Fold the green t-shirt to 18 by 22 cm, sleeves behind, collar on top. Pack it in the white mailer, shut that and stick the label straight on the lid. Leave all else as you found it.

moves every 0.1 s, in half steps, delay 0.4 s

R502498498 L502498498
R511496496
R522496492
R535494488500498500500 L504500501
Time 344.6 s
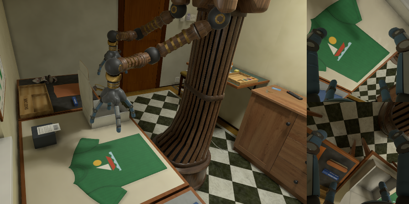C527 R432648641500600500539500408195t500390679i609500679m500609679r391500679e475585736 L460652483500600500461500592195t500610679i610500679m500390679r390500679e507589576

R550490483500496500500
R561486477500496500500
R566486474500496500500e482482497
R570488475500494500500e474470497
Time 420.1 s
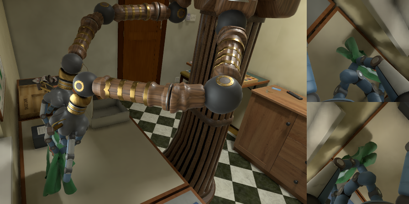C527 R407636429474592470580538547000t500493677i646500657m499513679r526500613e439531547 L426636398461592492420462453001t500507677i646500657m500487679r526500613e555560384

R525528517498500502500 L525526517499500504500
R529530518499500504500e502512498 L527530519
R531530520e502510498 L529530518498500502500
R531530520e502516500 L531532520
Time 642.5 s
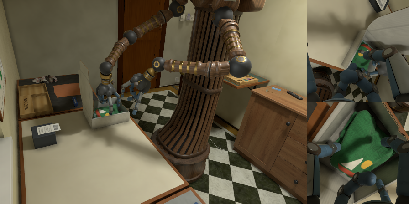C527 R433684566499600499551500414140t500430679i588500679m500590679r526500613e461580663 L473644530440580504426446460029t500532677i646500657m500483679r526500613e614571498

R504456509
R506456509
R508458512e485480503
R508458514
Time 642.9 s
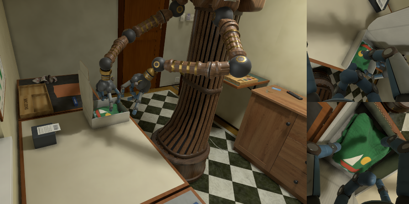C527 R433675566500600499551500414140t500430679i588500679m500590679r526500613e459577666 L473644530440580504426446460029t500532677i646500657m500483679r526500613e614571498

R509458516
R511460518
R509464516
R508474514
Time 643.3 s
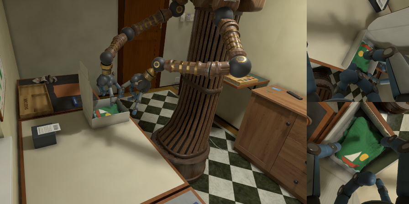C527 R435666568499600499551500414140t500430679i588500679m500590679r526500613e455574670 L473644530440580504426446460029t500532677i646500657m500483679r526500613e614571498

R506486509
R503494505
hold
hold
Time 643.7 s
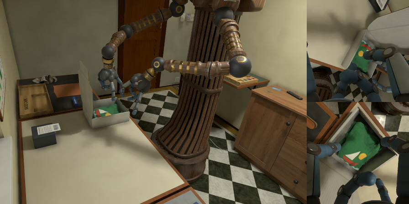C527 R437658571499600499551500414140t500430679i588500679m500590679r526500613e453572675 L473644530440580504426446460029t500532677i646500657m500483679r526500613e614571498

Rt500493500r500500506
Rt500483499r496500511
Rr496500511
Rt500488500r495500511
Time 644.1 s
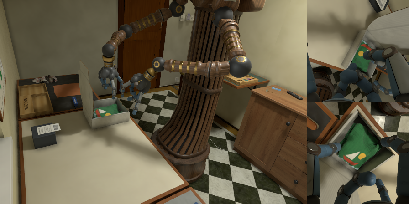C527 R437657572500600499551500414140t500430679i588500679m500590679r526500613e453572675 L473644530440580504426446460029t500532677i646500657m500483679r526500613e614571498

Rt500493500r495500511
Rr494500511
Rt500498500r494500511
Rr493500510
